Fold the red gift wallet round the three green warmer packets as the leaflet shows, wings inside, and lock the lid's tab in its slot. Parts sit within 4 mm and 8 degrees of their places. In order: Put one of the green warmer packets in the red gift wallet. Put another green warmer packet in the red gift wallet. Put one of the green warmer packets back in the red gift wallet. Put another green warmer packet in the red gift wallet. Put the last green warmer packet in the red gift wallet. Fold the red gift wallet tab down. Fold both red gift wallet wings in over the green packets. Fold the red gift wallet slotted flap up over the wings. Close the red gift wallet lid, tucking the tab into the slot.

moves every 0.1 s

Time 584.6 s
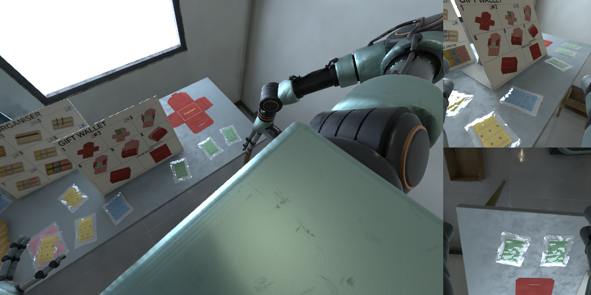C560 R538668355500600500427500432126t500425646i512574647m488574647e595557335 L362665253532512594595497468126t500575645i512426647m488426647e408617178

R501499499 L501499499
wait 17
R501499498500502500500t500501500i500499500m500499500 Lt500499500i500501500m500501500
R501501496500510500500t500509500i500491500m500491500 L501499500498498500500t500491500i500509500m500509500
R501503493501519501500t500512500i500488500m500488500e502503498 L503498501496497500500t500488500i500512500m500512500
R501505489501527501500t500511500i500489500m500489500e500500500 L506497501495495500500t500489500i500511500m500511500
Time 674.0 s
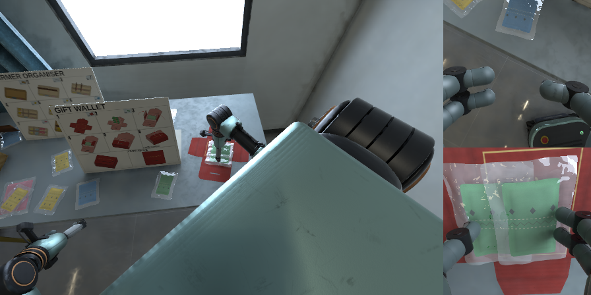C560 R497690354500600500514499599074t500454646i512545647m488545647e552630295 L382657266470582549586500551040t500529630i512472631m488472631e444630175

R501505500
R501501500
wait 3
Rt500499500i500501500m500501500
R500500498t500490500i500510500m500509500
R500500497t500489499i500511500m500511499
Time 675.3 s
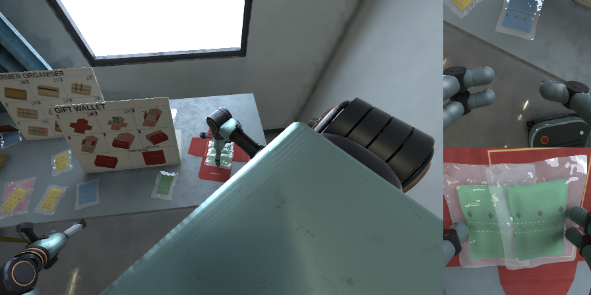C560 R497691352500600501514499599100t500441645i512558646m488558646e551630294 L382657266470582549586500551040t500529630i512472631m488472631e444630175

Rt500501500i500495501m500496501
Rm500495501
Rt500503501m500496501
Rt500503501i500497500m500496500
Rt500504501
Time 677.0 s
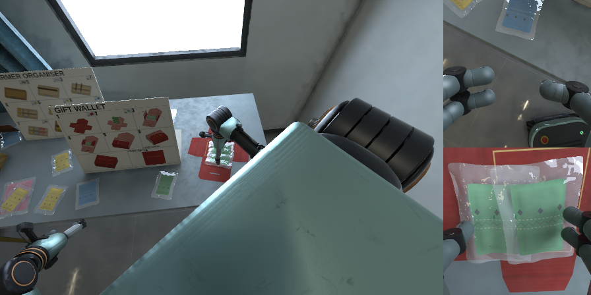C560 R497688352500600501514499599090t500447646i512553647m488554647e552630294 L382657266470582549586500551040t500529630i512472631m488472631e444630175

R500495500t500483499i500516500m500516500
Rt500482500i500516501m500517500
R501499501i500513500m500513500
R501499501t500494500i500507500
R501499501t500496500m500502500
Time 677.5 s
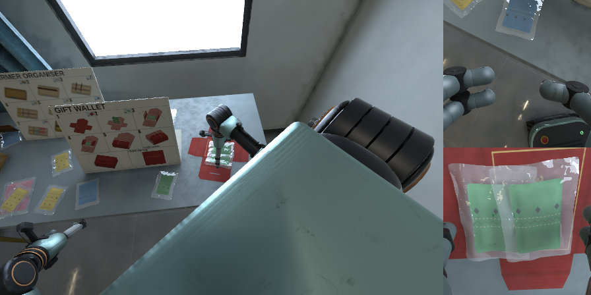C560 R497687352500600501514499599126t500427646i512573647m488573647e552630294 L382657266470582549586500551040t500529630i512472631m488472631e444630175

R501499501
hold
R501499501
Rt500501500
R500500501
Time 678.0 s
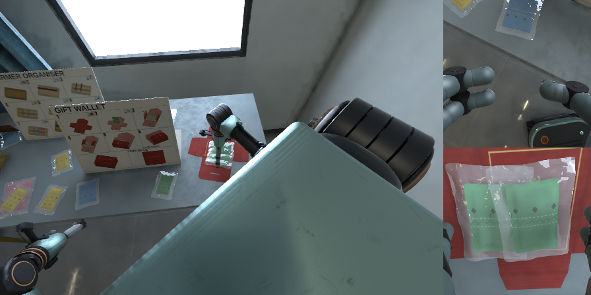C560 R497687353500600501514499599126t500425646i512574647m488573647e552630295 L382657266470582549586500551040t500529630i512472631m488472631e444630175

R500500501
R501501500
R501504500
R501507499
R500508499
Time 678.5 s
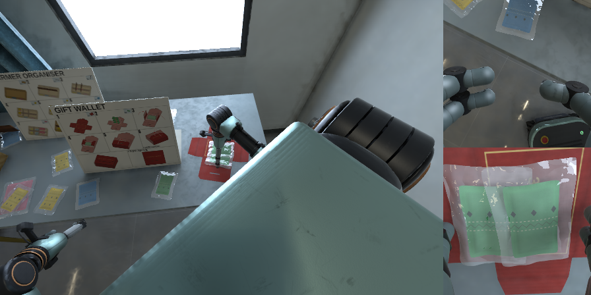C560 R497690353500600501514499599126t500426646i512574647m488573647e552630295 L382657266470582549586500551040t500529630i512472631m488472631e444630175

R501507499t500507500i500493500m500495500
R501503501t500510500i500490500
Rt500506500
R501500502i500497499m500496499
Rt500501499i500499499m500496499
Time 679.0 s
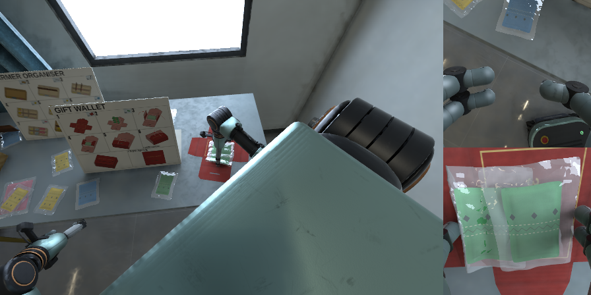C560 R497691354500600501514499599115t500433646i512564647m488566647e551630295 L382657266470582549586500551040t500529630i512472631m488472631e444630175

R501499501m500496500
R501499501t500501500i500498500
R501499502t500509502i500491501m500492502
Rt500501500i500501500m500499500
Rt500501500i500502500
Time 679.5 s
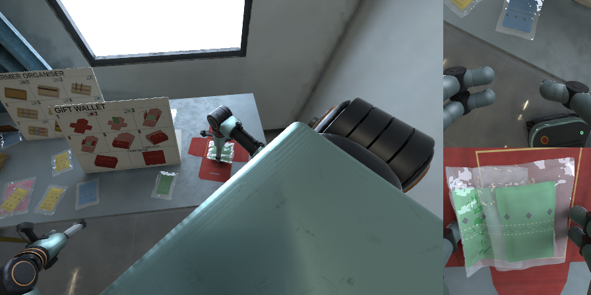C560 R498691355500600501514499599107t500437646i512560647m488561647e551630296 L382657266470582549586500551040t500529630i512472631m488472631e444630175

Rt500498499m500503499
hold
hold
R500499498t500493500i500508500m500507500
R500499497m500508500
R500499497t500494500
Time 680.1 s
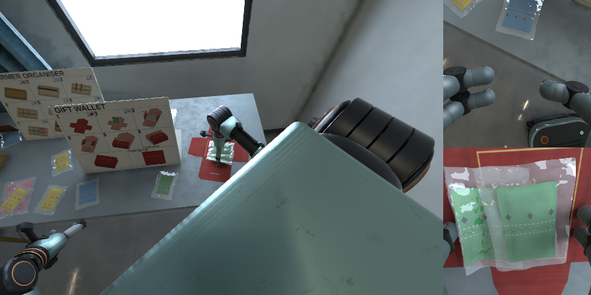C560 R497691354500600501514499599122t500430645i512569647m488569646e551630296 L382657266470582549586500551040t500529630i512472631m488472631e444630175

R500499497m500502500
R500499497
R500498497
R500494498
R501490499
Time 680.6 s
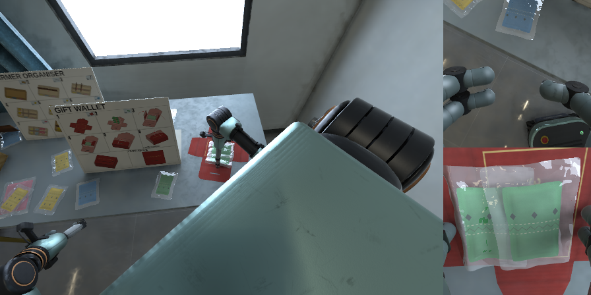C560 R497690353500600501514499599126t500428645i512571647m488571646e551630295 L382657266470582549586500551040t500529630i512472631m488472631e444630175

R501487500
R501487499
R500491499
hold
hold
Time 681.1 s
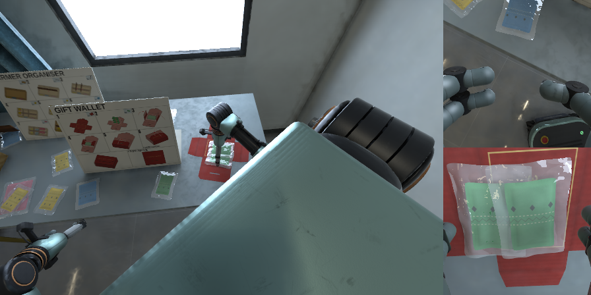C560 R497686353500600501514499599126t500428645i512571647m488571646e552630296 L382657266470582549586500551040t500529630i512472631m488472631e444630175

Rt500506500i500496500m500495500
Rt500513500i500488500m500487500
hold
Rt500509500i500489500m500488500
Rt500506500i500489500m500488500
Ri500489500m500489500
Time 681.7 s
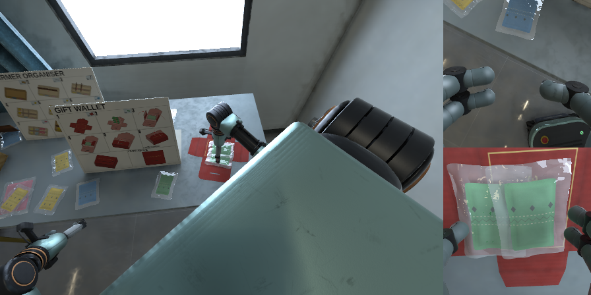C560 R497686353500600501514499599096t500442646i512556647m488555647e552630296 L382657266470582549586500551040t500529630i512472631m488472631e444630175

Rt500505500i500496500m500495500
Rt500506500i500496500m500497500
Rt500501500i500499500
Rt500504501i500493500m500492500
Rt500501500i500498500m500499500
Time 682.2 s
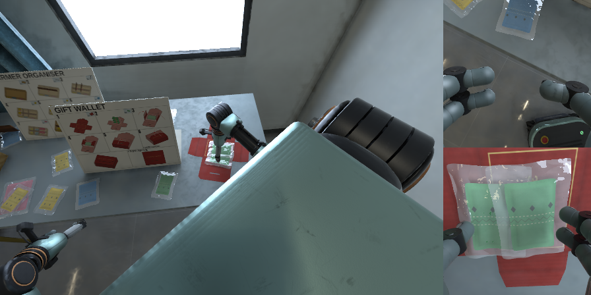C560 R497686353500600501514499599084t500447646i512549647m488547647e552630296 L382657266470582549586500551040t500529630i512472631m488472631e444630175

Rt500505500i500497500m500497500
Rt500515499i500490500m500492500
Rt500502500i500499500m500500501
Ri500502500m500503500
Rt500494500m500506500
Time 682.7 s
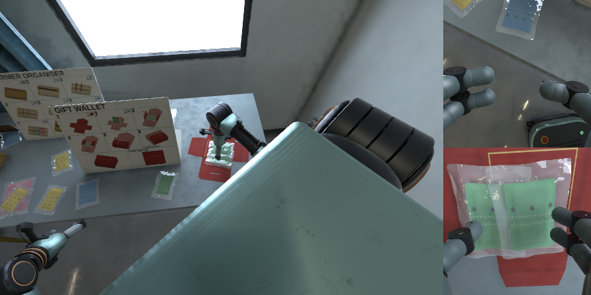C560 R497686353500600501514499599072t500454646i512543647m488543647e552630296 L382657266470582549586500551040t500529630i512472631m488472631e444630175

hold
R501499499
hold
hold
R501499499
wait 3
R501499499
hold
R501500499
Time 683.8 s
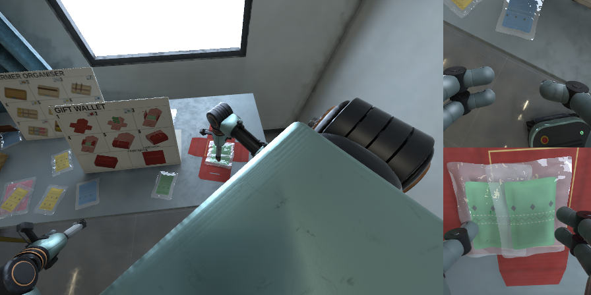C560 R498686353500600501514499599078t500451646i512547647m488547647e553630295 L382657266470582549586500551040t500529630i512472631m488472631e444630175

R501503500
R501506500
R500507499
R500507499
R501507499
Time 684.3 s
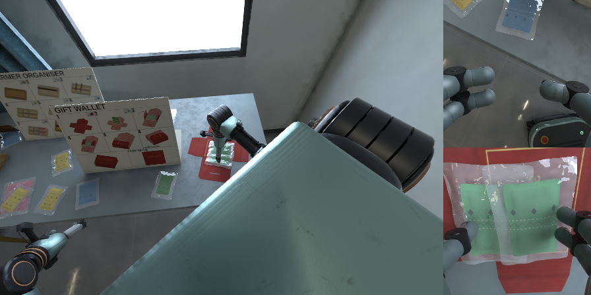C560 R498689353500600501514499599078t500451646i512547647m488547647e552630295 L382657266470582549586500551040t500529630i512472631m488472631e444630175

R501507499
hold
hold
Ri500501500
hold
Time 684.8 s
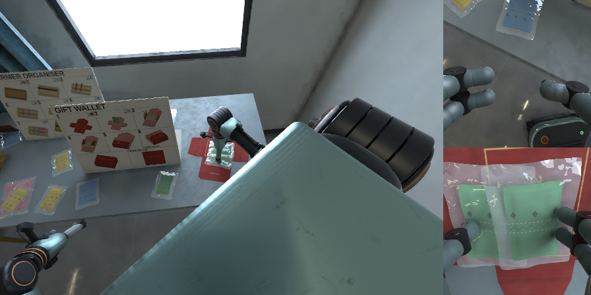C560 R498691353500600501514499599078t500452646i512547647m488547647e552630295 L382657266470582549586500551040t500529630i512472631m488472631e444630175

R501500500
Ri500501500
R500500501
R500500505t500500499
R500500508
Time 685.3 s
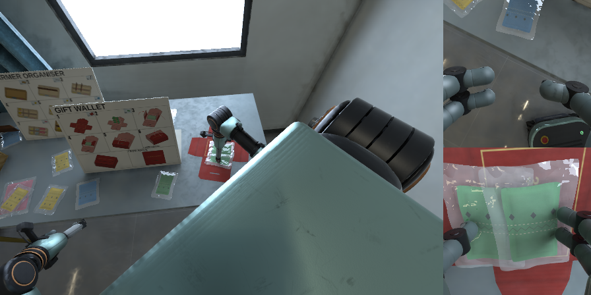C560 R498691355500600501514499599079t500451645i512547647m488547647e552630296 L382657266470582549586500551040t500529630i512472631m488472631e444630175

R501500510
R501500510i500501500
R501501509i500503500m500501500
R500500509
R500500510t500501501
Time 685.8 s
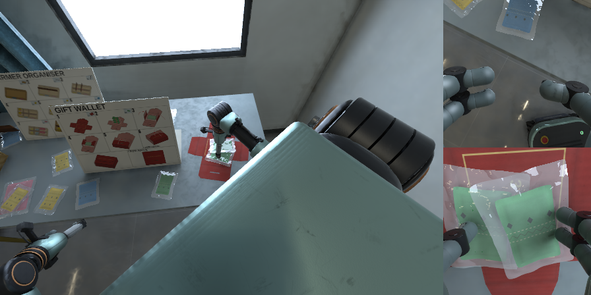C560 R498691360500600501514499599079t500451645i512547646m488547647e550629300 L382657266470582549586500551040t500529630i512472631m488472631e444630175

R500501510
R500499510
R501499508
R501500505t500502501m500501500
Rt500502500
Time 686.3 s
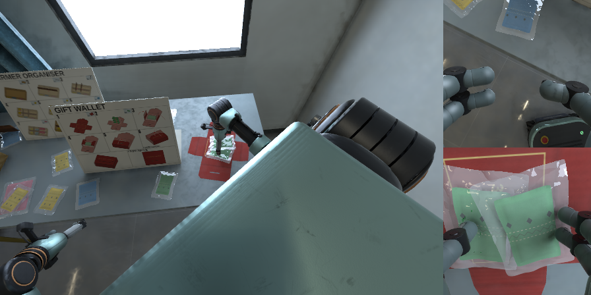C560 R498691363500600500514500599080t500450646i512548646m488547647e549628303 L382657266470582549586500551040t500529630i512472631m488472631e444630175

hold
R500500499t500503500
R500499499i500500501
R500493499m500501500
R501485499t500502500i500499500
R501481498501503501500
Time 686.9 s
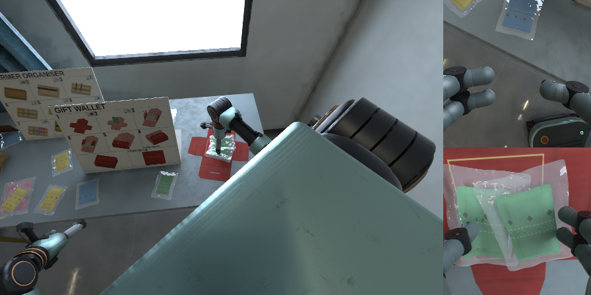C561 R497688363500600501514499599078t500453646i512548647m488548647e550628303 L382657266470582549586500551040t500529630i512472631m488472631e444630175

R500483496502508502500t500501500m500498500
R500488495504512502500t500503500i500498500m500497500
R500494494505516502500t500500499m500499500
R500498493505518502500t500505500i500495500m500496500
R499499493505518503500t500499500i500499500m500499500
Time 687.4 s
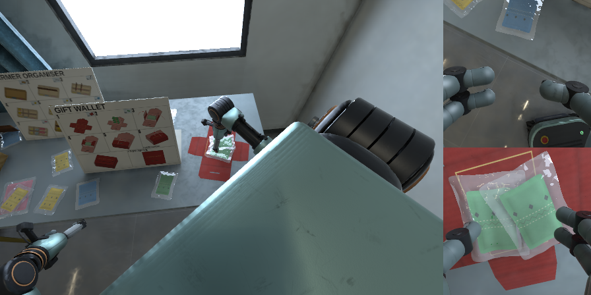C560 R497683361498600508536494593074t500455645i512546647m488546647e554629299 L382657266470582549586500551040t500529630i512472631m488472631e444630175

R499499493505518503500
R500499492505518503500
R500499492505518503500
R500499493505518503500
R499498493505518503500
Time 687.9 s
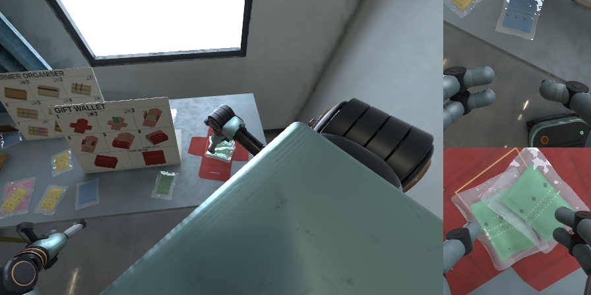C560 R497683358496598518565489575074t500454646i512545647m488545647e555630292 L382657266470582549586500551040t500529630i512472631m488472631e444630175

R499498493505517502500
R499499493505518502500
R500499493505518503500
R500499492505518503500
R499499492505518503500
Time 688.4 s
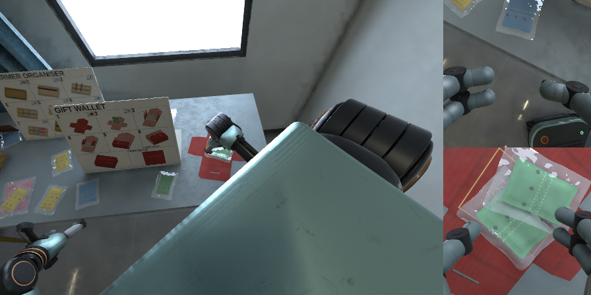C560 R496683355499596527586487550074t500454646i512545647m488545647e553632283 L382657266470582549586500551040t500529630i512472631m488472631e444630175

R499499492505518503500
R499499493505518502500
R499499493505518502500
R499499493505518503500
R500498493505518503500
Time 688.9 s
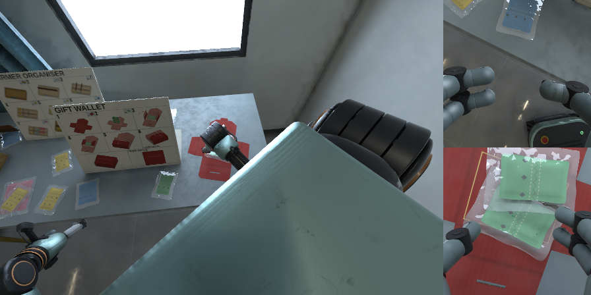C560 R496683352504594535598489518074t500454646i512545647m488545647e548633274 L382657266470582549586500551040t500529630i512472631m488472631e444630175

R500498493505518502500
R499499494505517502500
R499500494505516502500
R499499495504514502500
R500499496503509502500
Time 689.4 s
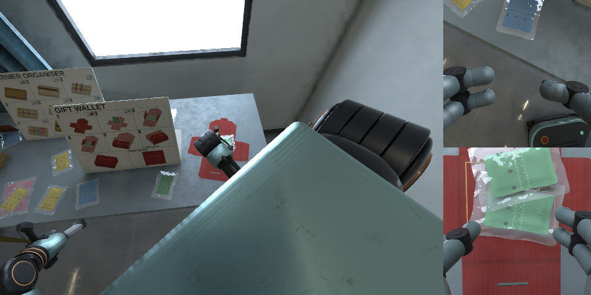C560 R495682349512591540599493488074t500454646i512545647m488545647e541632266 L382657266470582549586500551040t500529630i512472631m488472631e444630175

R501499498502505501500
hold
hold
hold
R500499499
R500502498
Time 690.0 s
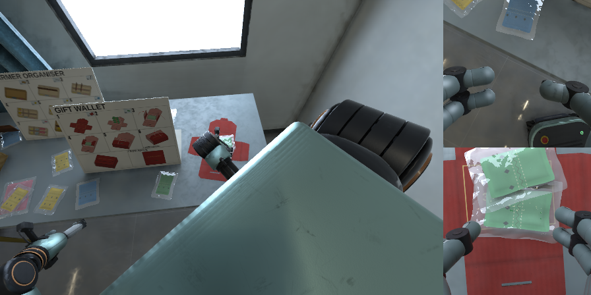C560 R495682348513590541598494483074t500454646i512545647m488545647e540632265 L382657266470582549586500551040t500529630i512472631m488472631e444630175

R501509497499499500500
R502515497
R502514498500499501500
R501512499
R501510500
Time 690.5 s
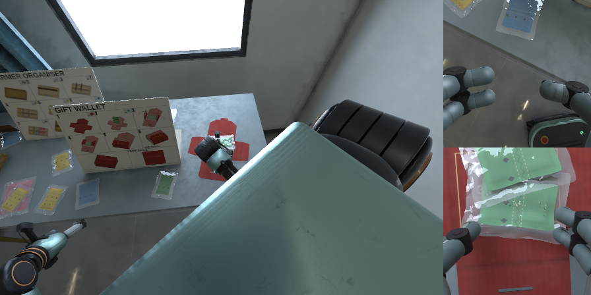C560 R495688347512591540599494485074t500454646i512545647m488545647e542632265 L382657266470582549586500551040t500529630i512472631m488472631e444630175

R501508500
hold
R501501501500499500500
R501500503500497499500
R500500506500496499500
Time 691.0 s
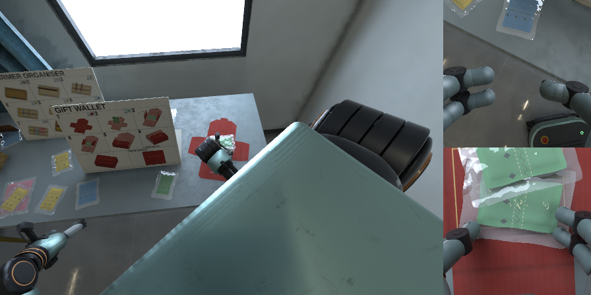C560 R495690348511591541599494486073t500455645i512545647m488545647e542632266 L382657266470582549586500551040t500529630i512472631m488472631e444630175

R500501507500495500500
R499500508500495500500t500499500
R500501508500495500500t500497500m500501500
R499500509500495500500
R500500508500495500500t500498500
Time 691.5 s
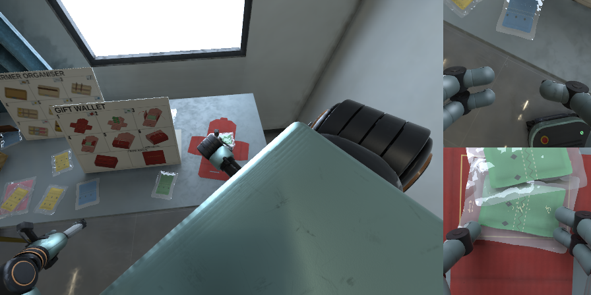C560 R495690352508591542600494495073t500455645i512545647m488545647e544633270 L382657266470582549586500551040t500529630i512472631m488472631e444630175

R500500506500496500500
Rt500497500
hold
hold
hold
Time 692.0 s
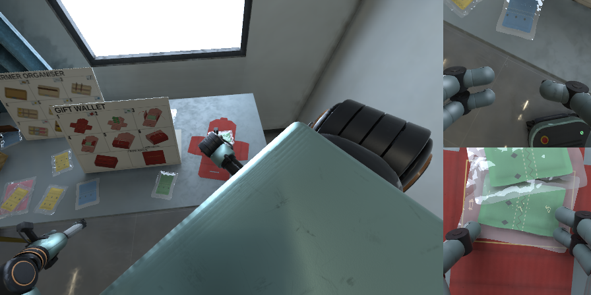C560 R494690354506591542600494499074t500454645i512545647m488545647e545633271 L382657266470582549586500551040t500529630i512472631m488472631e444630175

hold
Rt500497501
hold
hold
hold
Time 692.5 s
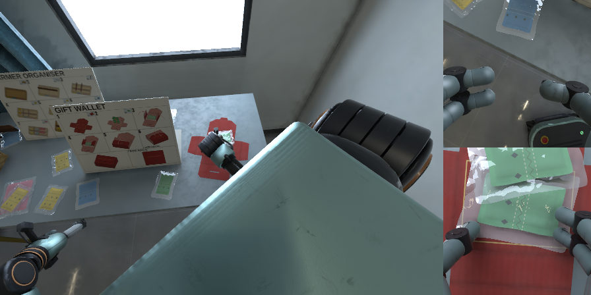C560 R494690354506591542600494499075t500453646i512545647m488545647e545633271 L382657266470582549586500551040t500529630i512472631m488472631e444630175

Rm500502500
Rt500498500
R501500500500499500500
R501500500500496500500
R501501499500494500500t500498499
R501501499500494500500
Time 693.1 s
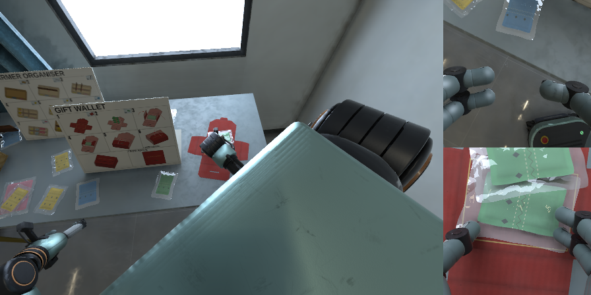C560 R494690354503591542600494505075t500453646i512545647m488545647e546633271 L382657266470582549586500551040t500529630i512472631m488472631e444630175

R502500499500494499500
R502500499500494499500
R502500500500495500500
R501500500500497500500
R501496499
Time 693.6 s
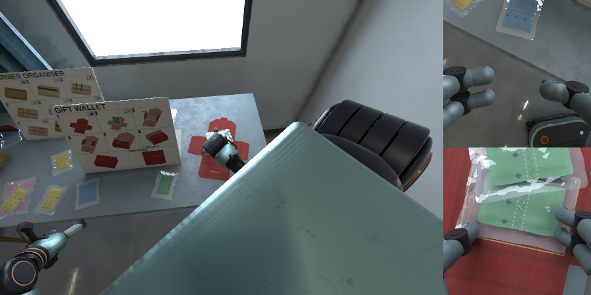C560 R495690354501591542599494512075t500453645i512545647m488545647e549632271 L382657266470582549586500551040t500529630i512472631m488472631e444630175

R501489499
R501482504t500499501
R501478514m500501500
R502478527t500501500m500499500
R503482538
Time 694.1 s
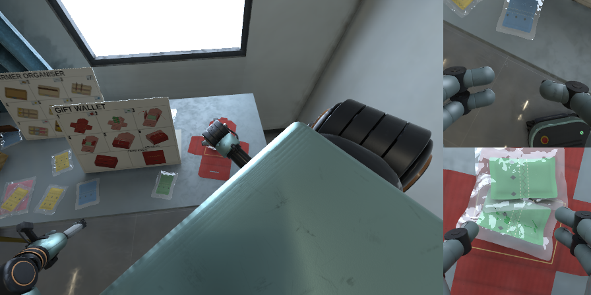C560 R495681362501590543599494512076t500452646i512545647m488546647e550632278 L382657266470582549586500551040t500529630i512472631m488472631e444630175

R504487539
R504491531t500501500
R502494519
R501496508
hold
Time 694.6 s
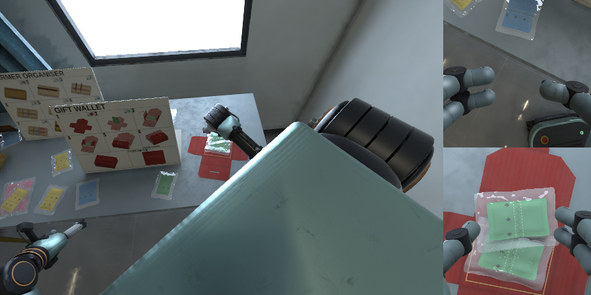C560 R496678373501591542599494512075t500454645i512545647m488546647e551631292 L382657266470582549586500551040t500529630i512472631m488472631e444630175

hold
hold
R500503508499498500500
R499507518498495500500
R497511528498493500500
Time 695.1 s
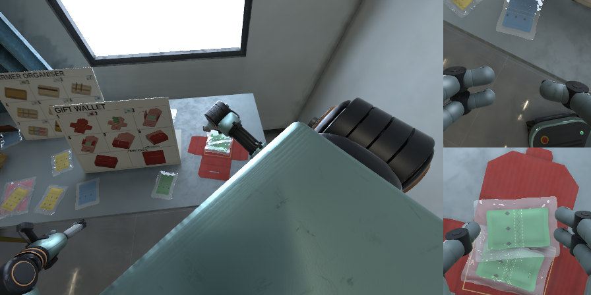C560 R495680379499591541598494517075t500454645i512545647m488546647e551630296 L382657266470582549586500551040t500529630i512472631m488472631e444630175

R497514531497491500500
R497515528497492501500
R499515523498494501500
R499514513499496500500
R500512503
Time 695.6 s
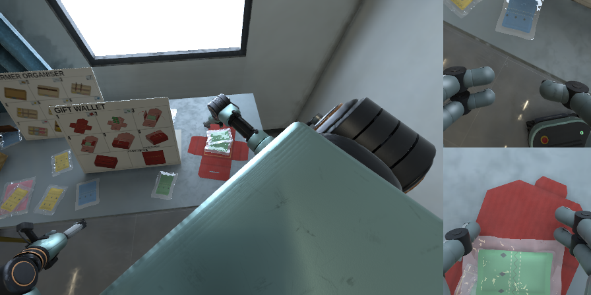C561 R494689390495593536596495528075t500454645i512545647m488546647e547627306 L382657266470582549586500551040t500529630i512472631m488472631e444630174

R501509497501501500500
R503506495501504500500
R503502493500506500500
R504500492500508500500
R504500492500509500500
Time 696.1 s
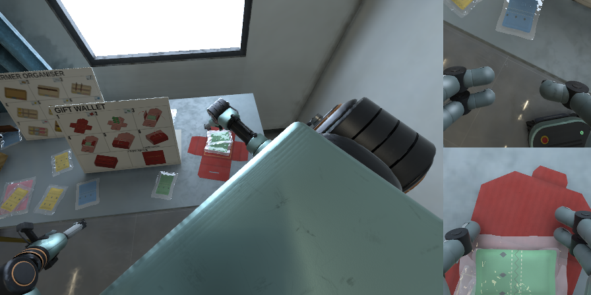C560 R495691388498593538598495519075t500453645i512545647m488546647e546628305 L382657266470582549586500551040t500529630i512472631m488472631e444630175

R504500492500509500500
R504500491500508500500
R504500491500508500500
R504500492500507500500
R503500493500506500500
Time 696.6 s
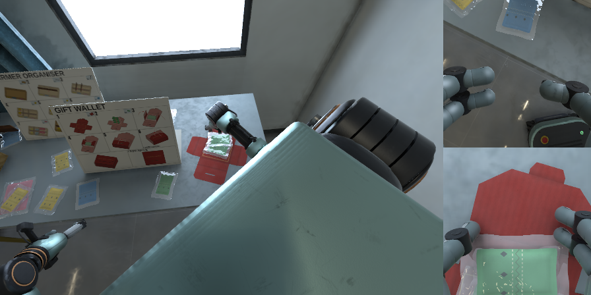C560 R497691384503593538600495505075t500453645i512545647m488546647e547629302 L382657266470582549586500551040t500529630i512472631m488472631e444630175

R502500496500504500500
hold
Rm500499500
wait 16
Rt500501501
hold
hold
hold
R501499499
R501499499500501499500
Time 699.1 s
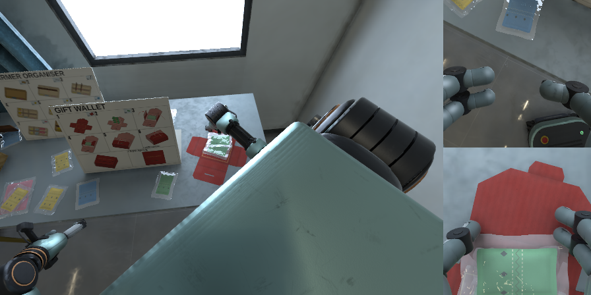C560 R497690383504593537600495502074t500454646i512545647m488545647e546629301 L382657266470582549586500551040t500529630i512472631m488472631e444630175

R501499497500503499500t500500499
R502499495500504500500m500501500
R502499493500504500500m500501500
R502498492500504500500
R502499492500505500500
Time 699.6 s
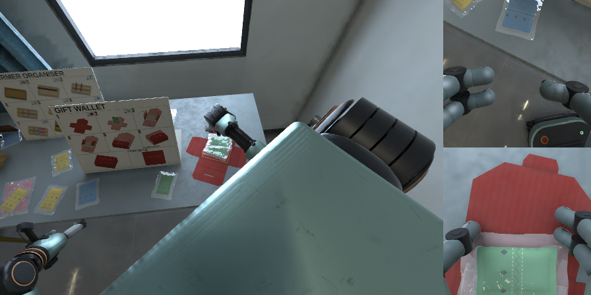C560 R498690380507593537600494495074t500454645i512545647m488546647e546630299 L382657266470582549586500551040t500529630i512472631m488472631e444630175

R503499493500505500500
R502499493500504500500
R502499493500504500500
R503499493500504500500
R503499493500504500500
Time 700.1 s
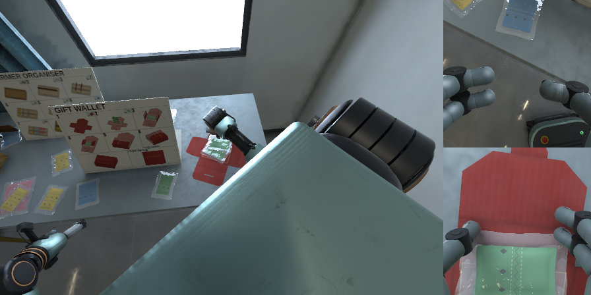C560 R499690377510593536599495487075t500454645i512545647m488546647e546630296 L382657266470582549586500551040t500529630i512472631m488472631e444630175

R502499495500503500500
hold
hold
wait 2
R501494503
R502488505500499500500
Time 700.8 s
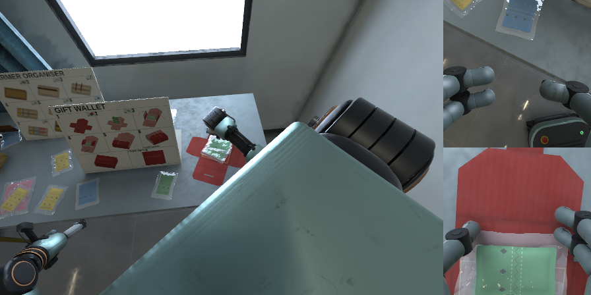C560 R500690376511593536599494485075t500454645i512545647m488546647e546630296 L382657266470582549586500551040t500529630i512472631m488472631e444630175

R502483503499497500500
R501482499498493499500t500496500i500504500m500504500
R500488494497488498500t500487500i500513500m500512500
R499495492496484498500t500480500i500521500m500520500
R499499491496482498500t500476500i500521500m500523500
